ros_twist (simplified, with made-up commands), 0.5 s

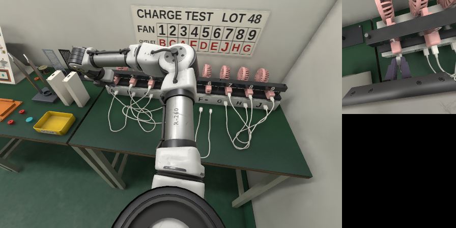R 853 266 878, 51 -9 -86, -18 -98 -1, 11. Base. Camera 248 -3 1339, 66 -2 -75, -4 -100 0

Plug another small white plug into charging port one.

twist: {linear: {x: 0.022, y: -0.006, z: -0.008}, angular: {x: 0.00, y: 0.00, z: 0.00}}
gripper: {position: 0.000}
cmd_vel: {linear: {x: 0.000, y: 0.000}, angular: {z: 0.000}}
